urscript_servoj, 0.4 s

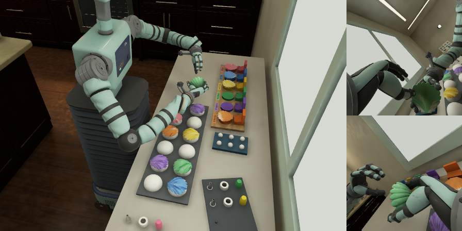R joints 38 37 -49 107 80 -18 69, 437 54 1037, -25 97 -8, 97 25 -7, 71, tips 13 -3 105, 18 81 105, 3 81 105. L joints 31 56 -28 118 127 -32 -39, 433 84 1095, 19 -74 -64, -28 59 -76, 34, tips 13 -16 105, 18 -63 106, 3 -63 106. Torso joints 301. Base. Camera 559 -1072 1811, -16 73 -66, 98 21 -1
servoj([0.6701, 0.6403, -0.8540, 1.8656, 1.4015, -0.3067, 1.2115]) # right
rq_move(30) # right
set_thumb([0.013, -0.003, 0.105]) # right
set_index([0.018, 0.081, 0.105]) # right
set_middle([0.003, 0.081, 0.105]) # right
servoj([0.5396, 0.9827, -0.4883, 2.0540, 2.2235, -0.5635, -0.6743]) # left
rq_move(147) # left
set_thumb([0.013, -0.016, 0.105]) # left
set_index([0.018, -0.063, 0.106]) # left
set_middle([0.003, -0.063, 0.106]) # left
set_torso([0.301])
set_base([0.000, 0.000, 0.0000])

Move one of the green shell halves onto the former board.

rq_move(77) # right
set_thumb([0.013, 0.002, 0.105]) # right
set_index([0.018, 0.077, 0.105]) # right
set_middle([0.003, 0.080, 0.105]) # right
servoj([0.5609, 0.9317, -0.5380, 2.0264, 2.1643, -0.5385, -0.6835]) # left
rq_move(189) # left
set_thumb([0.013, -0.023, 0.105]) # left
set_index([0.018, -0.057, 0.106]) # left
set_middle([0.004, -0.057, 0.106]) # left
set_base([0.000, 0.000, -0.0001])
